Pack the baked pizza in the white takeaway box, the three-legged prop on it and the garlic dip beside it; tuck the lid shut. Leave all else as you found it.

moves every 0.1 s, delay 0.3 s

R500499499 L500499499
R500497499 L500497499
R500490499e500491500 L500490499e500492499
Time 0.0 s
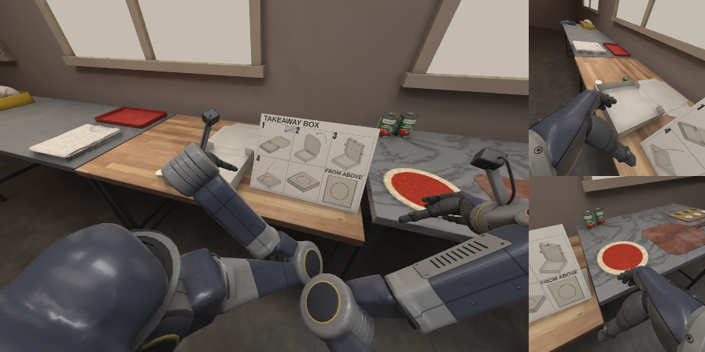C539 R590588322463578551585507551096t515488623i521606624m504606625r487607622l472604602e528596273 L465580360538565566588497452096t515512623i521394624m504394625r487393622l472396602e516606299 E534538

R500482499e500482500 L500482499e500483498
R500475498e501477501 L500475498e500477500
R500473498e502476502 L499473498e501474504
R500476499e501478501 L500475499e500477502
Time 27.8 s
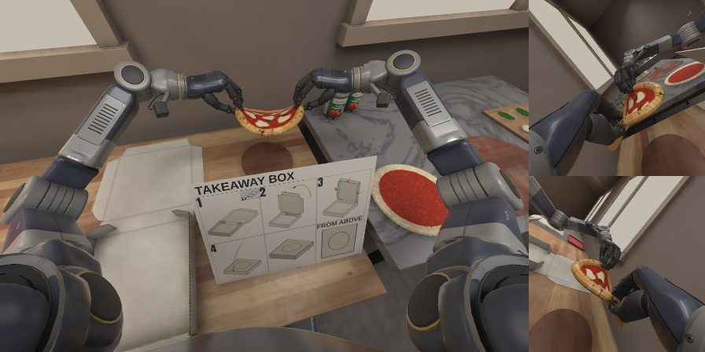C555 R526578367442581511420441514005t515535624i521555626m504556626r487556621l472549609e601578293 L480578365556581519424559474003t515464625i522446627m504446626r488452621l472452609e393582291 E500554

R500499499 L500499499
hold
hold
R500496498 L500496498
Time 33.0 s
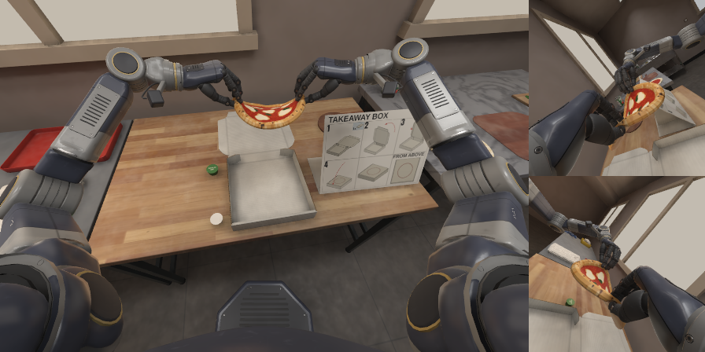C555 R526575367442581511420441515005t515536624i521555626m504556626r487556621l472549609e601577294 L480575365556581518424559474003t515464625i522446627m504446626r488452621l472452609e394581291 E500554

R498517482499507497500 L499517493500507503500
R498524476499510496500 L499525492499510504500
R497530471498512495500e520513469 L500530491499512506500e508505505
R496532469498513495500e520509467 L500533490499513506500e508503506
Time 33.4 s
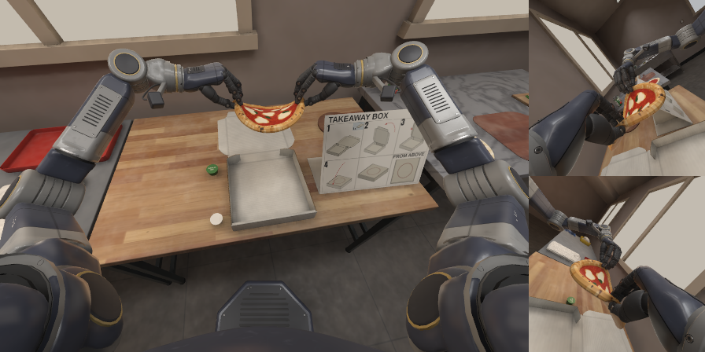C555 R525579365445582513420443518005t515536624i521555626m504556626r487556621l472549609e605580289 L480578364555582516421558478003t515464625i522446627m504446626r488452621l472452609e395583292 E500554

R495534470498513495500e517506469 L500534490500513506500e509504507
R495536472498512495500e514503474 L500535492500512506500e511506508
R495537474497511495500e512499478 L501537494500511507500e512505509
R495537476497511495500 L501538495500511507500e513504509
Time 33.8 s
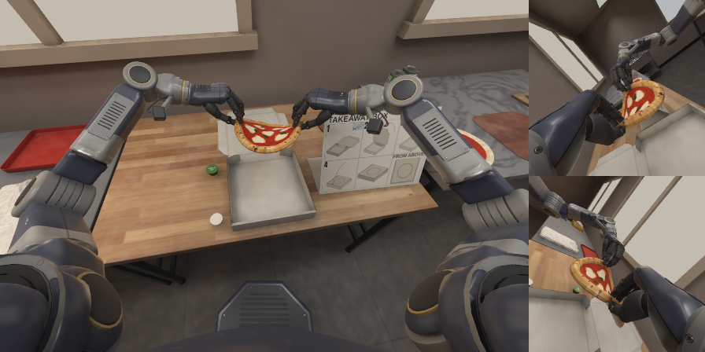C555 R524593353454586520421450535005t515536624i521555626m504556626r487556621l472549609e613585275 L480592360551586505414551492003t515464625i522446627m504446626r488452621l472452609e398585294 E500554

R495537479497511495500 L501538495500511506500e513504508
R495538481497510495500 L501538496500510506500e514505508
R496538486497508495500 L501538498501508506500e514506508
R496537491497505496500e494519498 L501537500501506505500e513506506
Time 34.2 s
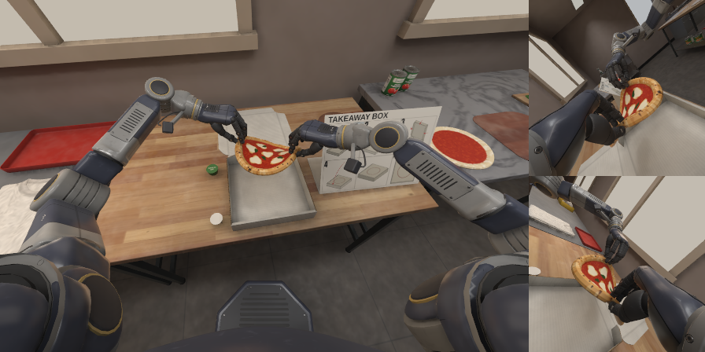C555 R522609343464590523425457550005t515535624i521555626m504556626r487556621l472549609e618583266 L480609357542591497410542508003t515464625i522446627m504446627r488452621l472452609e403588297 E500554

R497535494497503496500e492523498 L501536499501504505500e511506504
R499533494497503495500e492518499 L501533497501502505500e508507502
R500530493497502495500 L501529495501501505500e505507499
R500527493497500496500 L501526494502500505500e503507498
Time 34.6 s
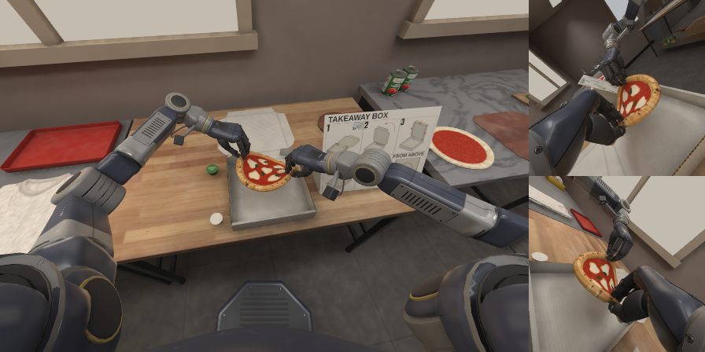C555 R520626338472593522428464560005t515535624i521555626m504556626r487556621l472549609e616589265 L480626357535594493408535518003t515464625i522446627m504446627r488452621l472452609e408591299 E500554

R500524494497500496500 L501523493502500505500
R501522495498500496500 L501522494501500505500
R501520494498500497500 L500520495501500504500
R502517495498500498500 L500517496
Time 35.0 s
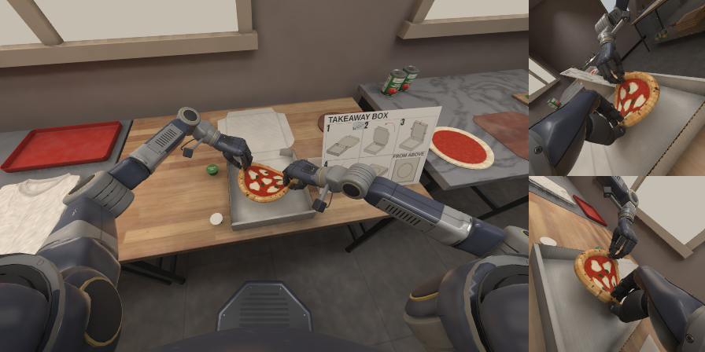C555 R521640335479596518427472563005t515535624i521555626m504556626r487556621l472549609e614594265 L480640355527596494406528520003t515464625i522446627m504446627r488452621l472452609e409594298 E500554

R502516496 L499515496501499502500
R501515496499500499500 L499514497
R501513496499500498500 L499514497500500501500
R501511497 L499512497500501501500
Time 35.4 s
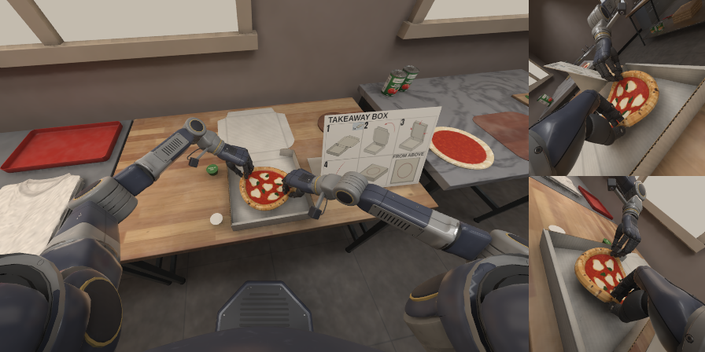C555 R521648334482597515426477564005t515535624i521555626m504556626r487556621l472549609e613597264 L480648354523597495405523520003t515464625i522446627m504446627r488453621l472452609e410597297 E500554

R501509497 L499508498e502499502
R501505498 L499505499500500501500
R500502499
hold
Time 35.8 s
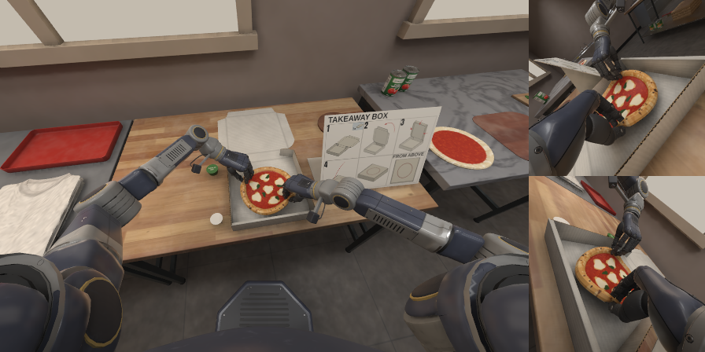C555 R522654332484598514426479564005t515535624i521555626m504556626r487556621l472549609e612599263 L480654353521598496405522520003t515464625i522446627m504446626r488453621l472452609e411599297 E500554

L500499499
hold
Ll500499500
Rt501505499i500498499m500500499r500503500l499505501 Lt500493498i499503499m500500499r499494501l499495500
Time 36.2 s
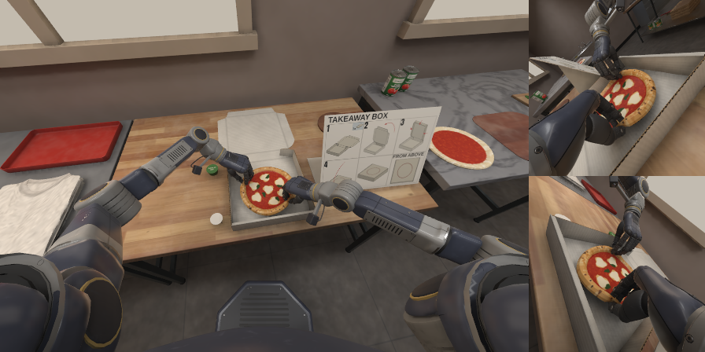C555 R522656332484598514426479564005t515535624i521555626m504556626r487556621l472549609e612599263 L480655353520598495404521520003t515464625i522446627m504446626r488453621l472452609e411598297 E500554

Rt500496499i500510500m500508499r500509500l499514501 Lt500504499i500489501m500491499r499486501l498486501
Rt500490500i500514499m500513499l500521500 Lt500511499i500486499m500488499r500483501l499480500
Rt500488500i500514500m500512500r500510500l501515499 Lt500512499i500486499m500489499r500482500l501485500
Rt500490500i500507499r500507500l501507499 Lt500510500i500492499m500491500r500489500l501492499
Rm500502500l501504500 Lt500504500m500495500l501495499
Rt500499500l501503500 Lt500501500
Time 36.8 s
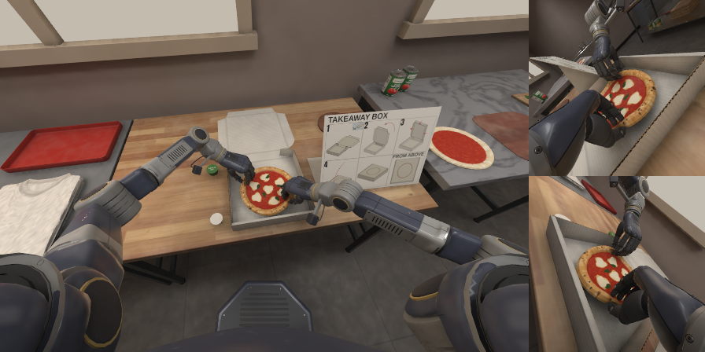C555 R522656332484598514426479564023t515528624i521565626m504566625r487564621l471567610e612599263 L480655353520598495404521520021t515471624i521435626m504436625r487437622l471434610e411598297 E500554

Rt500502500 Lt500499500
hold
hold
hold
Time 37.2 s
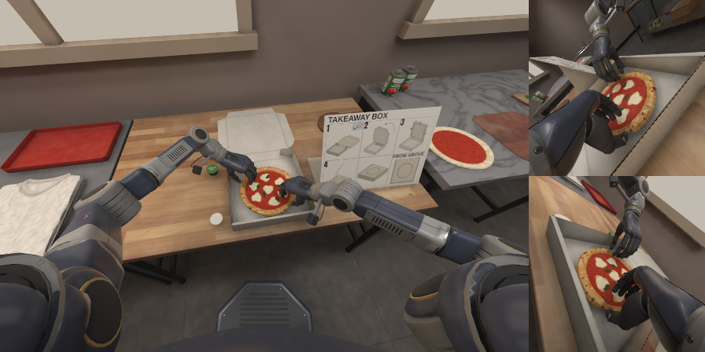C555 R522655332484598514426479564032t515523624i521570625m504570625r487570621l473573609e612599263 L480655353520598495404521520032t515477624i521430626m504430625r487429622l472427609e411598297 E500554

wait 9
R500494499t500497500i500503500m500503500r500503500l500503500 L500494499t500503500i500498499m500497500r500497500l500497500
R500487499t500488500i500512500m500512500r500512500l500509500 L500487499t500511500i500489499m500489500r500489500l500489500
R500478502500502500500t500481500i500519500m500519500r500514501l500518499 L499478500501499500500t500519500i500481500m500484500r500484500l500483500
R500472507501504500500t500476500i500523500m500519501r500519501l500521496 L499470502501497499500t500524500i499479500m500476500r500478499l500480497
R500470518502507500500t500478499i500523499m500522500r500526500l500519493 L499466505501494498500t500524499i499479500m500474500r501479500l500481494e489489500
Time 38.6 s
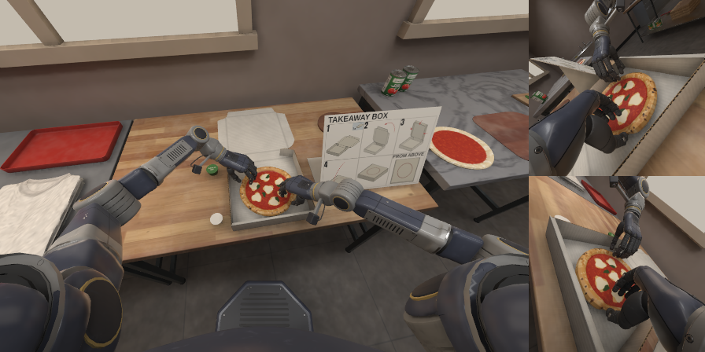C555 R522653332484598514426479564040t515520624i521574625m504575625r487575621l473577609e612598263 L480653353520598495404521520040t515480624i521426625m504426625r487425622l472423609e411598297 E500554

R501471529503511501500t500485499i500513500m500518500l499513494 L498466509501490497500t500516499i500486500r501485500e488489499
R501478541505517502500t500491499i500505500m500511499 L496472516501485496500t500508498r500492500l500493496
R502486549506520502500t500496499i500502499e476522517 L495478522502481495500i500497499r500495499
R502491552506521502500e471522520 L495486528502477494500t500501500i500496499
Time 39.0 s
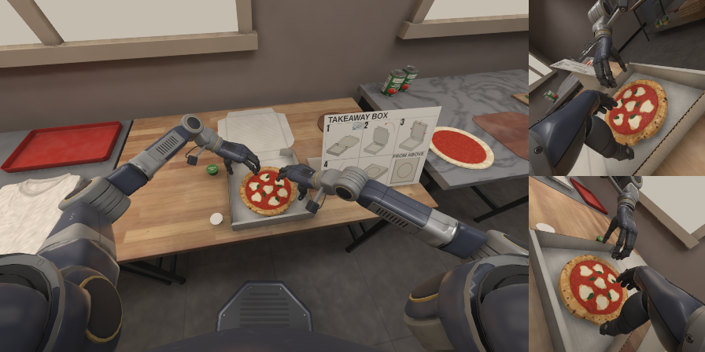C555 R522640341485597518433476571096t515492624i521603625m504602626r487604622l472602603e610599266 L480639356523597499403523512096t515510624i521398625m504396626r488399622l472399604e406593296 E500554

R502494553507522502500e467521521 L494491534503474493500t500501500
R502496551507521502500e466517521 L494495539504471492500
R502496549507520501500e466512523 L493498542504470491500
R502496550507521501500e465507526 L493500541504471492500
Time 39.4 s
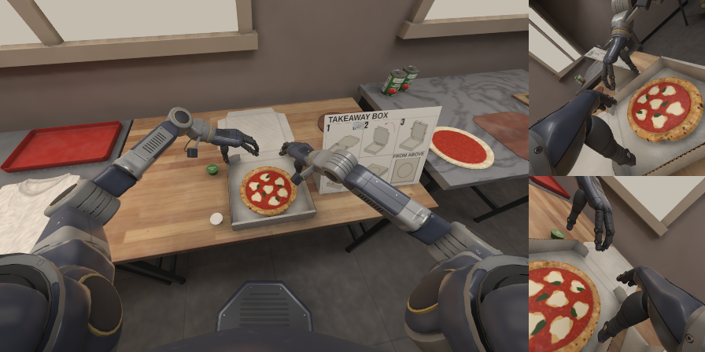C555 R524636364489595530459468586096t515488623i521601626m504606625r487607622l471605602e599608274 L478632369530595511407531480096t515512623i521395624m504394625r488394621l473398603e403594293 E500554

R502495552507521502500e464502529 L494501538503473493500
R502495554508521502500e462495532 L496500532503476494500
R501495554508521501500e460489534 L498500526503480495500
R501495547507519501500e461485531 L499499519503485496500
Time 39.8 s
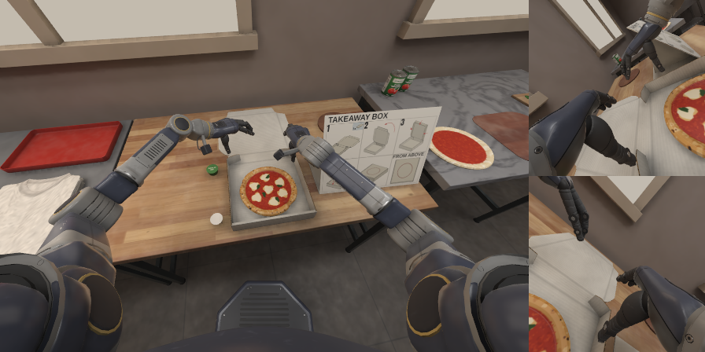C555 R525634386498592540488460591096t515488623i521601626m504606625r487607622l471605602e584610286 L475632388533590528428543446096t515512623i521394624m504394625r488394621l472397603e404598292 E500554

R501495538506516501500e465484525 L499500513502489497500
R501496525504511501500e474487518 L499500508502493499500
R500497514503506500500 L500499504501496500500
R501498507502503500500 L501499501500498500500
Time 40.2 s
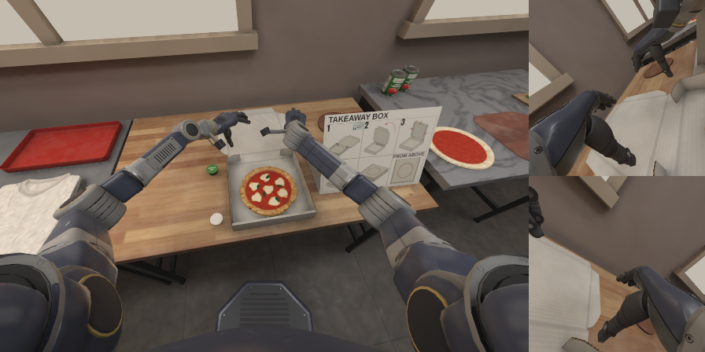C555 R526632407508588547514452587096t515488623i521601626m504606625r487607622l471605602e569605298 L474632397531587538446549432096t515512623i521394624m504394625r488394621l472397603e405597293 E500554

L501499499
hold
hold
hold
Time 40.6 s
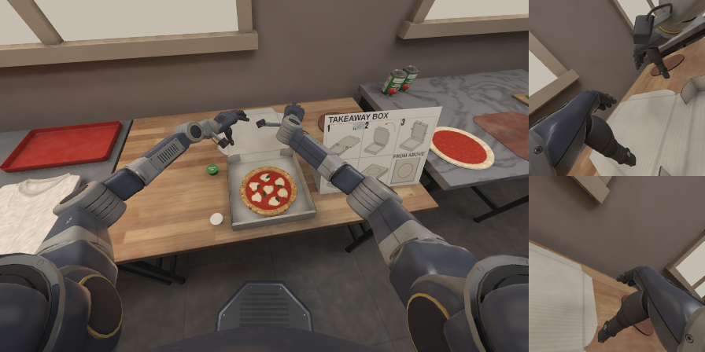C555 R527632412511587549520450584096t515488623i521601626m504606625r487607622l471605602e565602301 L474632399529587540449550430096t515512623i521394624m504394625r488394621l472397603e405596294 E500554

hold
L501499498
hold
L501499498
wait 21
R500500498 L501500499
R500505498 L501504499
R501511499 L501511498
R501520499 L500520499501499500500
R500527498 L501527499
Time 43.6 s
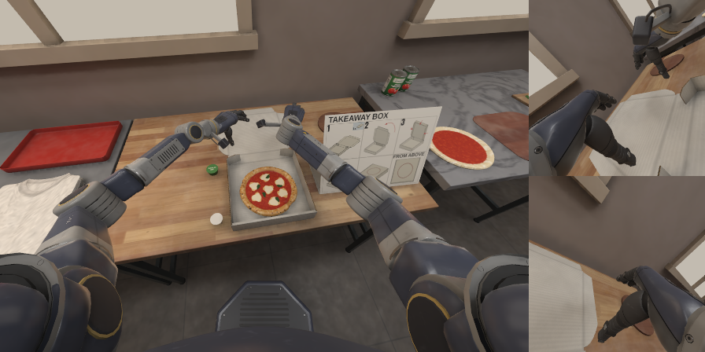C555 R526632412511587549519450584096t515488623i521602626m504606625r487607622l471605602e565603301 L474632399529587540449550430096t515512623i521394624m504394625r488394621l472397603e406596294 E500554

R498527496 L503526497
R497521493 L505521495
R495512488 L507512492e504505498
R493505483 L510504489e498499499
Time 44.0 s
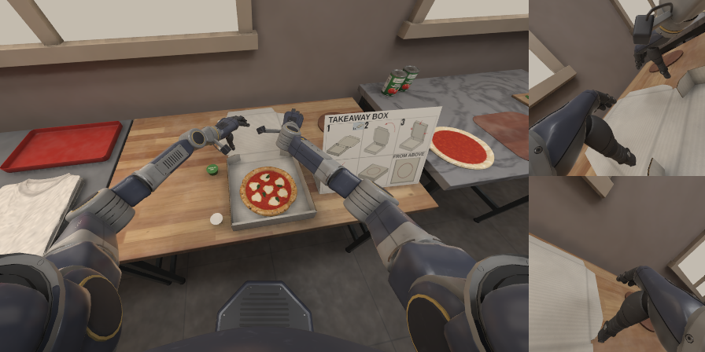C555 R526642411511587549519450585096t515488623i521602626m504606625r487607622l471605602e562606299 L474642399529587541450550430096t515512623i521394624m504394625r488394621l472397603e410604291 E500554

R495500481 L509500487e494497499
R498500481e507507493 L508499485e492496498
R502499481e509506492 L507499484e491495497
R504500481 L505499484e492497496
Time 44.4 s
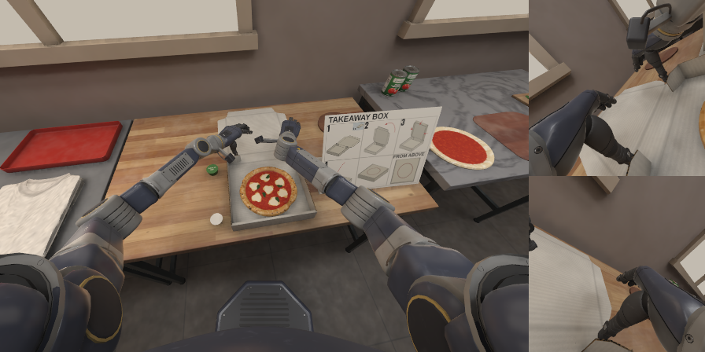C555 R524647406511587549519450584096t515488623i521602625m504606625r487607622l471605602e563610296 L478647396529586541450550430096t515512623i521394624m504394625r488394621l472397603e410605290 E500554

R507499482500500499500 L502499483e492501492
R510499483 L499499482e493506488
R513499485 L497499482e494508486
R515500488t499499500 L495499482
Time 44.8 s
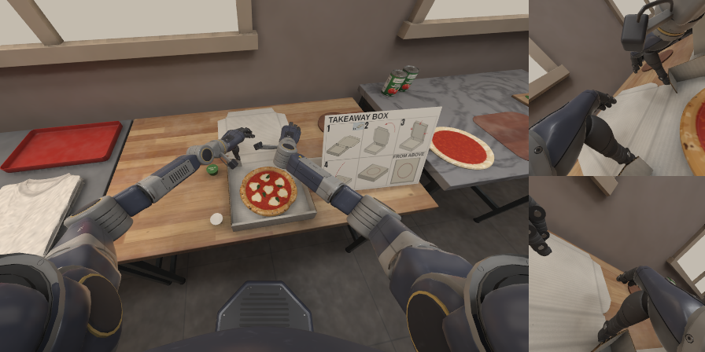C555 R524647398511587549519450584096t515488623i521602625m504606625r487607622l471605602e568614291 L480647390529586541450550430096t515512623i521394624m504394625r488394621l472397603e405604287 E500554

R515500490 L493498484
R515499493 L492499486
R512499495t499498499 L492498490t500501499
R508498497 L494498493
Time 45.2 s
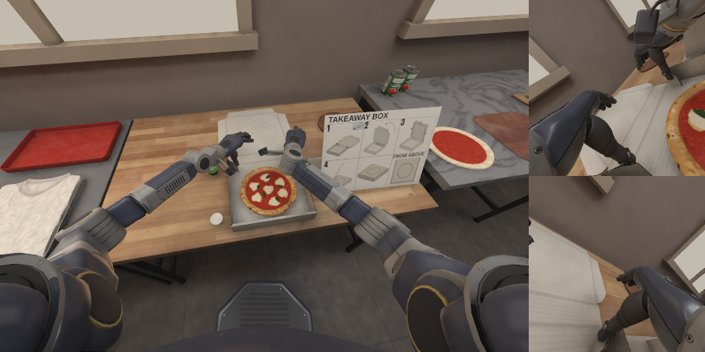C555 R530647393512586549519450584096t516488623i521602625m504606625r487607622l471605602e573617285 L477647382529586541450550430096t515512623i521394624m504394625r488394621l472397603e402608280 E500554

R504499498 L496499496
R503499499 Lt500501499
L500498499t500499500
Rt498501499
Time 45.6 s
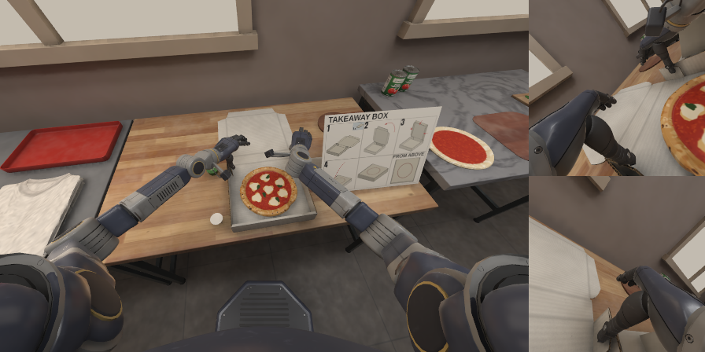C555 R534646391511586549519450584096t516487623i521602625m504606625r487607622l471605602e575618283 L474646379529586541450550430096t515511623i521394624m504394625r488394621l472397603e400608277 E500554

Rt497500499 Lt500497501
Rt497499499 L500499498
Rt497498499
Rt497498499
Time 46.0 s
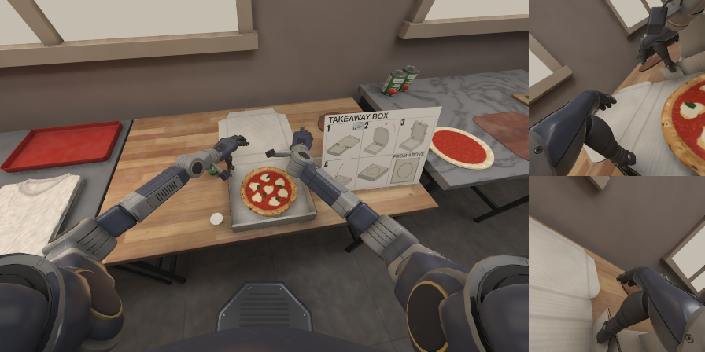C555 R534646391512587549519450584096t516486622i521602625m504606625r487607622l471605602e575618283 L474646379529586541450550430096t516510623i521394624m504394625r488394621l472397603e400608277 E500554

Rt497499499 L501499499t499500500
R499496499 L502496500
R498491499 L503492501
R496484500t498500500 L505484502
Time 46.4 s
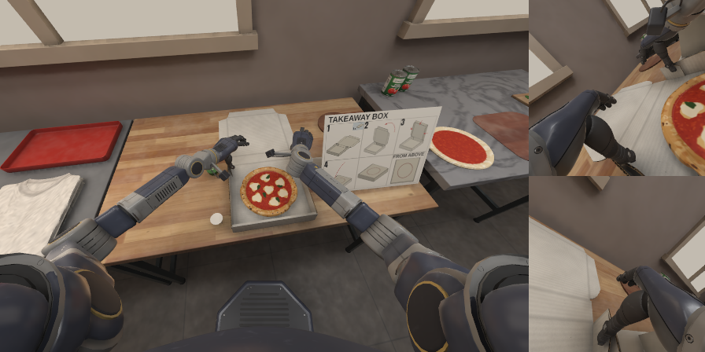C555 R535646391512586549519450584096t515485621i521602625m504606625r487607622l471605602e575618283 L474646379529586541450550430096t516508623i521394624m504394625r488394621l472397603e400608277 E500554

R494477500t499499500 L506476503
R492468502e500488515 L507468505t499501500
R490462503t502502502e499484519 L508462507t499503500
R489458504t502504503e497482520 L507458508t500504500
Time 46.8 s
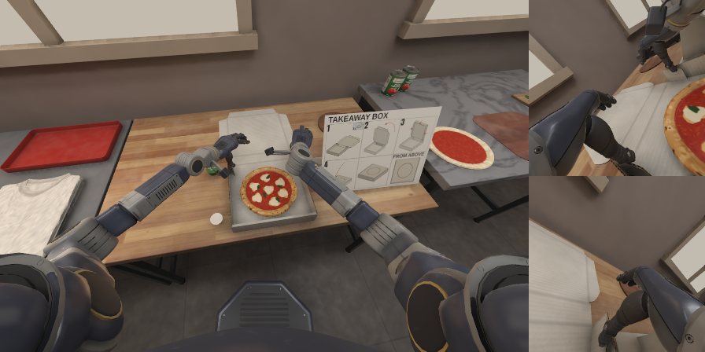C555 R533642392512587549519450584096t513484620i521602625m504606625r487607622l471605602e575617285 L475641380529586541450550430096t516508623i521394624m504394625r488394621l472397603e400608279 E500554

R489457505e495482520 L507457508
R491465503e495485517 L505465507
R495477501e497489511 L504476504
R498488500 L502488501
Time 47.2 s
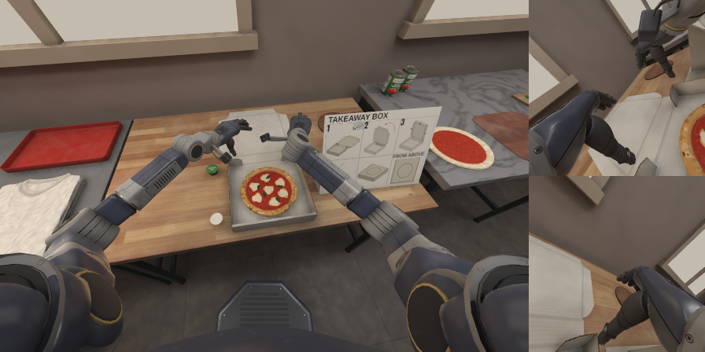C555 R529625393512586549519450584096t514487623i521602625m504606625r487607622l471605602e574610293 L478625383529587541450550430096t515512623i521394624m504394625r488394621l472397603e401602285 E500554

L501496499
hold
hold
hold
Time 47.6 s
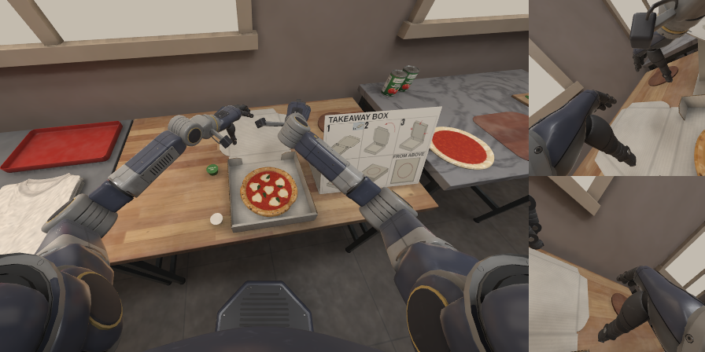C555 R527616394512587549519450584096t515488623i521602625m504606625r487607622l471605602e573606296 L479617385529587541450550430096t515512623i521394624m504394625r488394621l472397603e401599288 E500554

hold
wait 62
R498500494500498499500t500508502i500497501m500497500r500497500l501498501 Lt500496501i500506501m500503500r500504500l500503502
R496501488500496498500t500517502i500489501m500488500r500488500l501491505 Lt500487501i500516501m500512500r500513500l500510505
R492503478499493497500i500489500m500488500 Lt500487501m500512500r500513500l500510505
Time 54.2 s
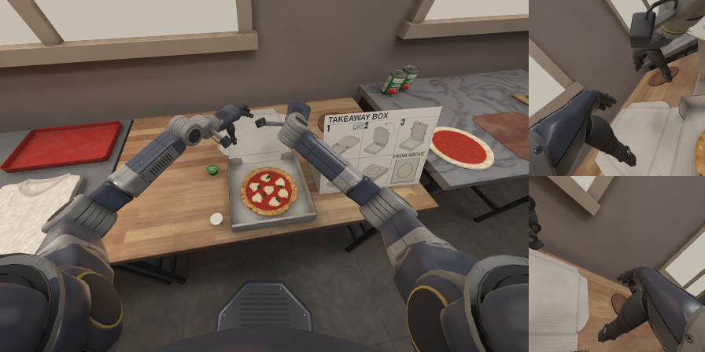C555 R527617394512587549519450584096t515488623i521604625m504606625r487607622l471605602e573607296 L479617385529586541450550430096t515512623i521394624m504394625r488394621l472397603e401599288 E500554

R488505468498489495500t500510500i500491499m500488500r500489500l500493503 Lt500489501i500512500m500512500r500512500l500510504
R483507457498485493500t500508499i500491499m500488500r500489500l500492503e513511482 Lt500495499i500512500m500512500r500513500l500511502
R479508449497482491500t500510500i500488500m500488500r500489500l500492502e515511480 Lt500496498i500512500m500512500r500513500l500511501
R477509445497480490500t500511500i500488500m500488500r500489500l500486502e514511480 Lt500492499i500505500m500512500r500511500l500505500
